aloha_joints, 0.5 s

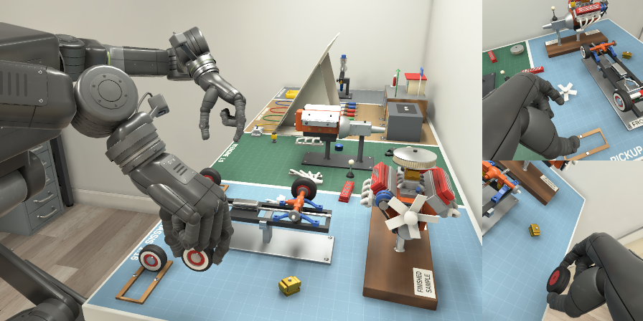R joints 125 47 -119 101 -108 55 -118, 599 -229 872, -1 -1 -100, 100 0 -1, 24, tips 15 19 124, 15 73 126, 6 43 65, -9 40 58, -21 40 53. L joints 84 55 -63 122 64 -67 77, 508 119 911, 0 -48 -88, -100 -1 0, 34, tips 15 -13 124, 15 -81 126, 6 -44 74, -10 -40 66, -22 -39 60. Torso joints 173. Base. Camera 790 -640 1181, -28 88 -38, 96 29 -2
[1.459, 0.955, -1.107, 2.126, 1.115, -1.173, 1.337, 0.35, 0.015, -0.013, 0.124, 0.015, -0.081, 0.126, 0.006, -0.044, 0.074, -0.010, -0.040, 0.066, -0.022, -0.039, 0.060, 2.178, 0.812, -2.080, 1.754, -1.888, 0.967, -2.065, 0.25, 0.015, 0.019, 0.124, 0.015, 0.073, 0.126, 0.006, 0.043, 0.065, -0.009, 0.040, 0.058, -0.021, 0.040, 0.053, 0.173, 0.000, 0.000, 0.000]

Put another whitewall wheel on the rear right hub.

[1.460, 0.956, -1.106, 2.130, 1.115, -1.173, 1.338, 0.35, 0.015, -0.013, 0.124, 0.015, -0.081, 0.126, 0.006, -0.043, 0.074, -0.010, -0.041, 0.065, -0.021, -0.039, 0.059, 2.045, 0.445, -2.021, 1.257, -1.736, 0.922, -2.217, 0.09, 0.016, 0.032, 0.122, 0.016, 0.061, 0.124, 0.006, 0.044, 0.063, -0.010, 0.041, 0.057, -0.021, 0.040, 0.052, 0.173, 0.000, 0.000, 0.000]
